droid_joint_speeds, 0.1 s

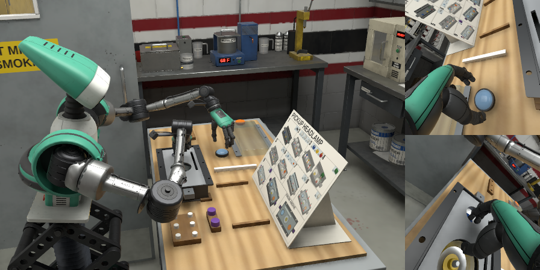R joints 78 23 -68 108 80 -66 -12, 404 117 72, 4 11 -99, 1 99 11, 50, tips 15 14 124, 24 79 125, 6 79 125, -10 40 62, -21 39 57. L joints 73 48 -47 82 90 -78 -35, 597 227 75, 1 0 -100, -51 86 -1, 69, tips 15 -5 125, 23 -89 126, 6 -89 125, -10 -40 66, -22 -39 60. Torso joints 209. Base. Camera 293 -1270 773, 14 91 -40, 99 -16 -3

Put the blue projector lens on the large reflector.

[0.19, 0.05, 0.19, 0.05, 0.14, -0.19, 0.18, 0.48, 0.000, 0.000, 0.000, 0.000, 0.000, 0.000, 0.000, 0.000, 0.000, 0.001, -0.003, 0.014, 0.000, 0.000, 0.000, 0.00, 0.00, 0.00, 0.00, 0.00, 0.00, 0.00, 0.28, 0.000, 0.000, 0.000, 0.000, 0.000, 0.000, 0.000, 0.000, 0.000, 0.000, 0.000, 0.000, 0.000, 0.000, 0.000, 0.000, 0.000, 0.000, 0.00]
